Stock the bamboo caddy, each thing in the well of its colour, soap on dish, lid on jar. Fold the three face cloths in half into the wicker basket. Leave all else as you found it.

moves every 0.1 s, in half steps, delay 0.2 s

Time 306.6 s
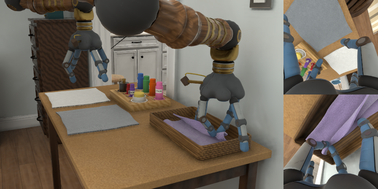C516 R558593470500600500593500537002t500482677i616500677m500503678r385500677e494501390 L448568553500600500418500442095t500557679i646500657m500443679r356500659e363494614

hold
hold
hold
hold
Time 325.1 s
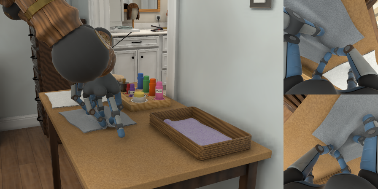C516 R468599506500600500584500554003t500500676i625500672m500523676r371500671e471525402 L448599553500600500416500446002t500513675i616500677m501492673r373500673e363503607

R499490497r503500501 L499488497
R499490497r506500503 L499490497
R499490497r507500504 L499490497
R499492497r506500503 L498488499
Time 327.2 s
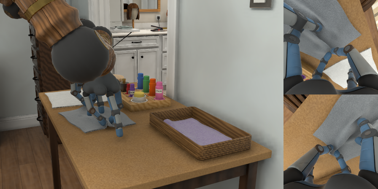C516 R468599506500600500584500554003t500500676i616500677m500522676r384500677e471525402 L448595553500600500416500446002t500513675i616500677m501492673r373500673e363502608

R499502497t500509494
Rt500498498i508500496m500493496r493500496
R498502496t500480503i519500489m500506501r483500491
Rt500467503i523500486m500516503r474500483
Rt500464503i520500487m500519504r480500487
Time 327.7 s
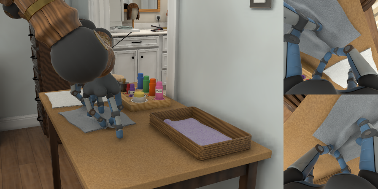C516 R468600506500600500584500554004t500498676i619500676m500522675r381500675e471525402 L448595553500600500416500446002t500513675i616500677m501492673r373500673e363502608

R498498499t500471501i514500490m500518504r486500489
Rt500477500i508500493m500515503r493500494
Rt500485500i504500496m500512503r495500496
Rt500493500m500506501
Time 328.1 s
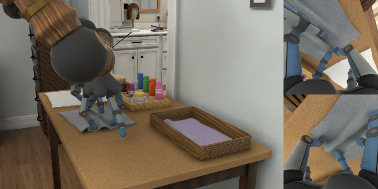C516 R468600506500600500584500554056t500461678i643500660m500537678r358500660e471525402 L448595553500600500416500446002t500513675i616500677m501492673r373500673e363502608

R499500497t500508500i502500498m500494499r501500501
R498502496t500516498i499500501m500486495r507500506
R496502495t500520495i495500504m500479492
R494500494i493500505r508500506
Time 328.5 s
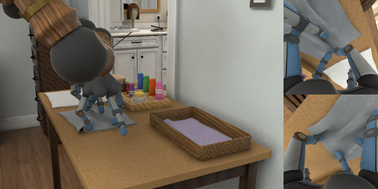C516 R467600506500600500584500554063t500456678i641500662m500538678r355500658e470525402 L448595553500600500416500446002t500513675i616500677m501492673r373500673e363502608

R494498494t500506498i492500506m500492497r508500506
R492498495t500490505i509500492m500517507r493500495
R492500495r491500493
R494500494i510500492
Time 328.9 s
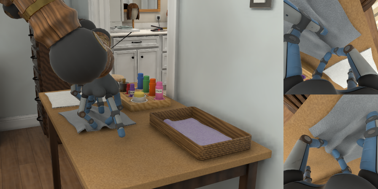C516 R466600505500600500584500554028t500472673i634500668m500520671r364500665e470526401 L448595553500600500416500446002t500513675i616500677m501492673r373500673e363502608

R494498494t500495502i505500496m500509503
R494500494t500495502m500507502r497500497
R494502494t500495502m500507503
R494502494m500507502
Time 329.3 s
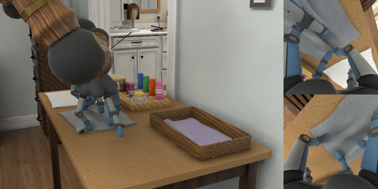C516 R465600505500600500584500554053t500463678i646500658m500536678r357500660e469526400 L448595553500600500416500446002t500513675i616500677m501492673r373500673e363502608

R493502493t500495502
R493502493t500495502m499506502
R493502493t500494502
R493502493
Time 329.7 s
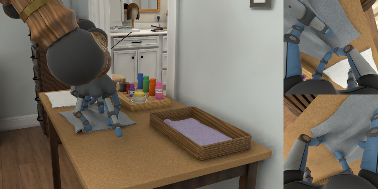C516 R464599504500600500584499554058t500462678i646500658m500540679r357500660e469526399 L448595553500600500416500446002t500513675i616500677m501492673r373500673e363502608

hold
R496504495m499501501
Rm499500501
R495504497m499499501
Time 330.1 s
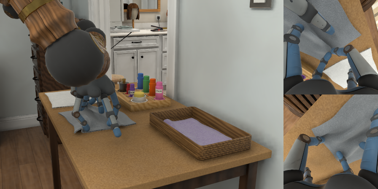C516 R463599503501600501584499554063t500460679i646500658m500543680r357500660e469526399 L448595553500600500416500446002t500513675i616500677m501492673r373500673e363502608

Rm499498500
R496504495m499497500
R496504495
Rm498496499
Rm498495499
hold
Rt500497501m498495499
Rm499495499
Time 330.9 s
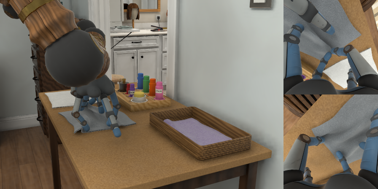C516 R463599503501600501584499554062t500460679i646500658m500541680r357500660e469526399 L448595553500600500416500446002t500513675i616500677m501492673r373500673e363502608

Rt500497500m499495498
R496502495m499494498
R496500495
R498496496t500498501
R498492499t500495501m499502500e508494505
R502488501t500491500m500508500
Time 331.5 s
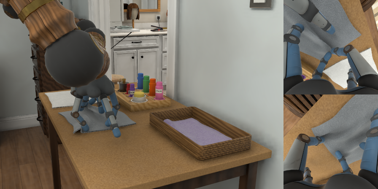C516 R463599503500600500584500554059t500459679i646500658m499537678r357500660e469526399 L448595553500600500416500446002t500513675i616500677m501492673r373500673e363502608

R504486501499500502500t500494500m501510501
R504486501t500498500m501508501
R505490503
R508494505
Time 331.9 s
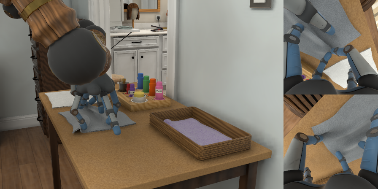C516 R463597503500600500584501554073t500451679i646500658m499544678r357500660e470525400 L448595553500600500416500446002t500513675i616500677m501492673r373500673e363502608

R512496508t500501499
R512500508
R511502505499500502500
R508504503
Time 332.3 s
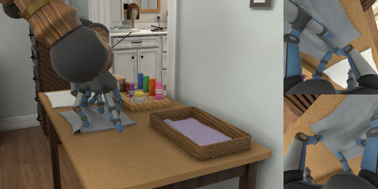C516 R465596505499600499584501554074t500453679i646500658m500546679r357500660e471525402 L448595553500600500416500446002t500513675i616500677m501492673r373500673e363502608

R503508502
R502510501
R501510498
R501506498
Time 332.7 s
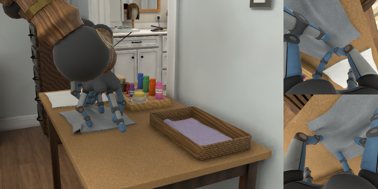C516 R467597506498600499584502554074t500453678i646500658m500546679r357500660e471525403 L448595553500600500416500446002t500513675i616500677m501492673r373500673e363502608

hold
R498500499
hold
hold
hold
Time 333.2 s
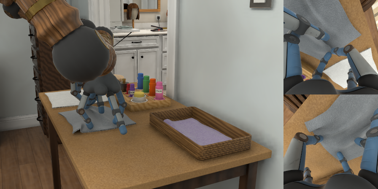C516 R467599507499600499584502554074t500453678i646500658m500546679r357500660e471525403 L448595553500600500416500446002t500513675i616500677m501492673r373500673e363502608

R499502497
R499508497
R499512497
R498512496
R498508496
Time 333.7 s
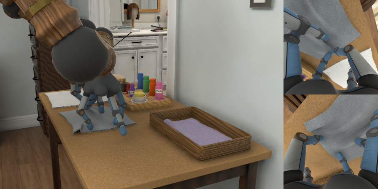C516 R468600507499600499584501554074t500453678i646500658m500546678r357500660e471525403 L448595553500600500416500446002t500513675i616500677m501492673r373500673e363502608

Rt500502500m501498500r498500498
R498506496t500505499i497500502m500493499r501500500
Rt500508498i493500506m500488497r505500504
Ri492500507r507500506
Ri492500506m500490498r507500505
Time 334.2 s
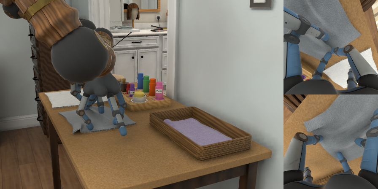C516 R468600507499600499584501554072t500454678i644500659m500545678r359500662e471525403 L448595553500600500416500446002t500513675i616500677m501492673r373500673e363502608

Rt500501500i492500506m500496500r505500503
Ri493500505m500499501r502500501
R498504496t500499501i494500504m500501501r502500501
Ri497500502
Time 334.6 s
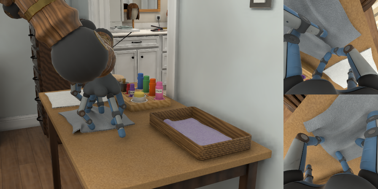C516 R468600507499600499584501554061t500459677i634500667m500539677r369500669e470525403 L448595553500600500416500446002t500513675i616500677m501492673r373500673e363502608

R498506496t500498501i501500499m500502501r500500499
Ri504500497r496500497
Ri506500495m500503502r493500495
Ri506500495r493500495
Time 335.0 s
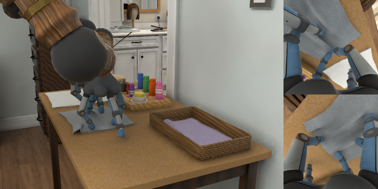C516 R468600507499600499584501554061t500459677i631500669m500539677r370500669e470525403 L448595553500600500416500446002t500513675i616500677m501492673r373500673e363502608

Ri506500495r494500496
Rt500501500i505500497m500499500r496500497
Rt500506499i499500501m500492498r501500501
Rt500511497i493500505m500484495r507500505
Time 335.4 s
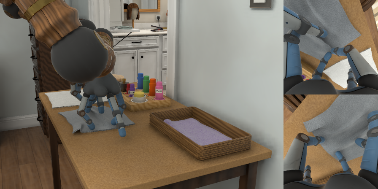C516 R468600507499600499584501554061t500459677i638500663m500539677r361500663e470525403 L448595553500600500416500446002t500513675i616500677m501492673r373500673e363502608

Rt500511496i492500506m500483494r508500506
Rt500510496i492500505m500485494r508500505
Rt500508497i492500505m500491497r508500505
Rt500506499i492500505r508500505
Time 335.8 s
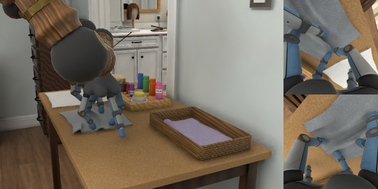C516 R467600506498600499584502554040t500467675i634500667m500526673r367500668e470525403 L448595553500600500416500446002t500513675i616500677m501492673r373500673e363502608

Rt500505499i492500505m500496500r508500505
Rt500504500i491500505m500497500r509500505
Rt500505500m500496500
Rm500496499
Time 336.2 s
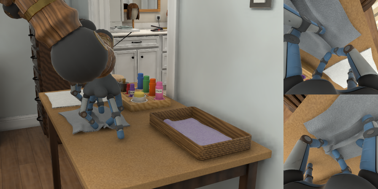C516 R467601506498600499584502554027t500473673i625500673m500520671r376500673e470525403 L448595553500600500416500446002t500513675i616500677m501492673r373500673e363502608

Rt500505499i495500502m500495499r503500501
Rt500505499i495500502m500495499r503500501
Rt500505498i495500502r503500501
Rt500505499m500495499
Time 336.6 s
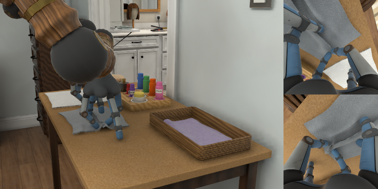C516 R467601507498600499584502554020t500477674i620500675m500516671r382500676e470525403 L448595553500600500416500446002t500513675i616500677m501492673r373500673e363502608

Rt500506498m500495498
Rm500494498
Rt500506498
Rm500494498
Rt500507497
Rm499494498
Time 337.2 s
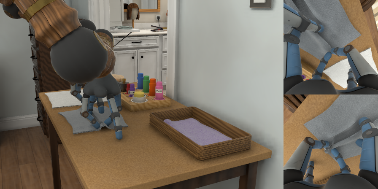C516 R467600507498600499584502554013t500480675i619500675m501513671r384500677e470525403 L448595553500600500416500446002t500513675i616500677m501492673r373500673e363502608

Rt500506498
hold
Rt500507497m499494497
R501500498t500507497
R501498498
R501496498t500507497
R499494497m499493497
R499490497
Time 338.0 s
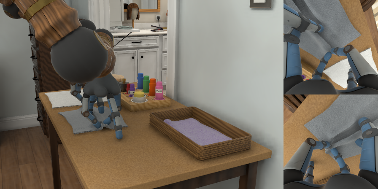C516 R467600507498600499584502554009t500482675i618500676m501511672r384500677e470525403 L448595553500600500416500446002t500513675i616500677m501492673r373500673e363502608

R499486497t500507496
R499482497t500508496m498493496
R499480497m498493496
R499480497 L498494499
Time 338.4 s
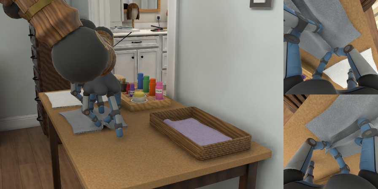C516 R467598507499600499584502554008t500483675i616500677m502510672r384500677e471525403 L448595553500600500416500446002t500513675i616500677m501492673r373500673e363502608

R499478497m498492496 L499488497
R499476497 L499480497
R499474497 L499474497
R499474497t500508496 L498474499
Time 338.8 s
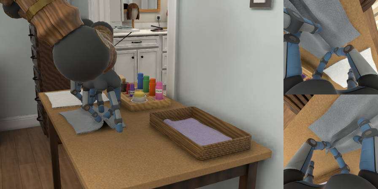C516 R468593506499600499584502554007t500484675i616500677m502510672r384500677e472524403 L448593553500600500416500446002t500513675i616500677m501492673r373500673e363501609

R499474497 L499474497
R499474497 L499474497
R502474497e513492502 L498472499
R502474497m498491495 L499472497
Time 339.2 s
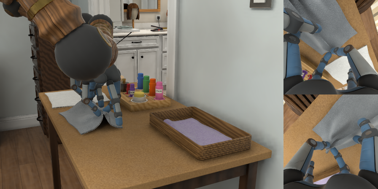C516 R467588506499600499584502554007t500484676i616500677m502510673r384500677e473524403 L448587553500600500416500446002t500513675i616500677m501492673r373500673e363499610

R499472497501500498500 L499474497
R497472498 L498474499
R499474497 L498472499e509486508
R499474497 L499472497
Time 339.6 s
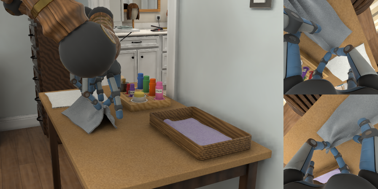C516 R468582506499600499584501554007t500484676i616500677m502510673r384500677e475523403 L448582553500600500416500446002t500513675i616500677m501492673r373500673e363498611

R499474497t500508496e516488505 L499474497
R499474497e526480505 L499474497
R499472497e528476504 L499472497
R499472497t500509495e527476503 L499472497
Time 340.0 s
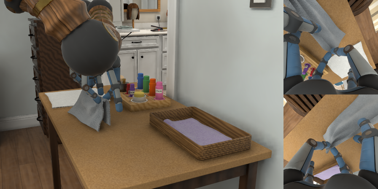C516 R468576506500600499584501554007t500484676i616500677m502510673r384500677e478520404 L448576553500600500416500446002t500513675i616500677m501492673r373500673e364495613

R499474497e527476503 L498474499
R499474497e528476504 L499474497
R499474497e528476504 L499474497
R499474497e526476505 L499474497
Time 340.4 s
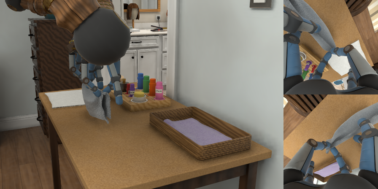C516 R468571506500600499584501554007t500484676i616500677m502510673r384500677e484515405 L448570553500600500416500446002t500513675i616500677m501492673r373500673e364493614

R499476497e524474504 L498476496
R499478497e524474504 L499478497
R499480497e524474504 L498478499
R499480497e524474504 L498480499
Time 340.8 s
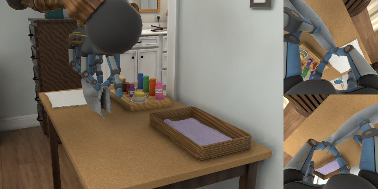C516 R468565506500600499584501554007t500484676i616500677m502510673r384500677e489509406 L448565553500600500416500446002t500513675i616500677m501492673r373500673e365492615

R499484497501500498500e524474504 L498484499
R499486497e522476503 L499486497
R499488497e519476503 L499488497
R499492497e519476503 L499492497
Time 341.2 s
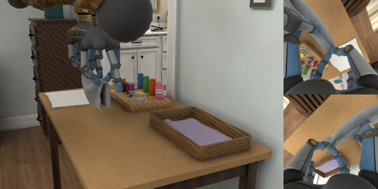C516 R468562506500600500584500554007t500484676i616500677m502510673r384500677e494504406 L448561553500600500416500446002t500513675i616500677m501492673r373500673e365491616

R498494496e513482502 L499494497
hold
hold
hold
